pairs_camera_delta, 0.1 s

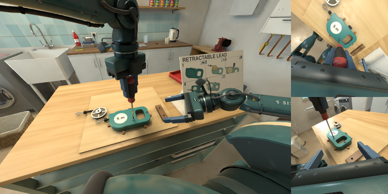R 91 49 402, -90 19 38, 20 -60 77, 110. L -53 -19 340, 0 79 62, 67 -46 59, 29. Base. Camera 395, 0 -78 -62

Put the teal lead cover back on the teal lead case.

R: position x=+0 y=+0 z=+0 | L: position x=+0 y=+2 z=+2 rotation rx=-0.1 ry=-16.5 rz=-13.0 grip=-28 | base forward=+0 left=+0 turn_left=+0.0
